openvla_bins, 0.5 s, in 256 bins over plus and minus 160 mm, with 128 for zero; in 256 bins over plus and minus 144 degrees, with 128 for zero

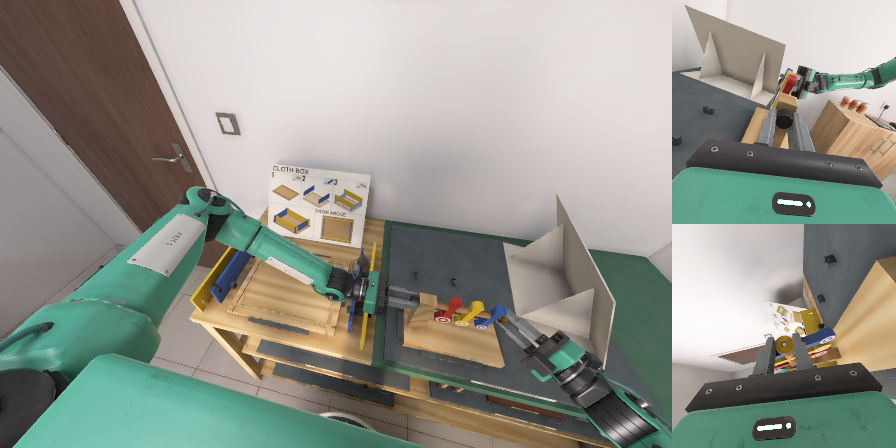R 417 233 549, -46 -55 69, -1 78 62, 25. L 200 200 589, 97 17 -18, -24 54 -80, 23. Base. Camera 721, 0 -73 -68

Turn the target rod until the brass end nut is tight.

128 128 128 128 128 128 0 128 128 128 129 128 128 34 128 128 128
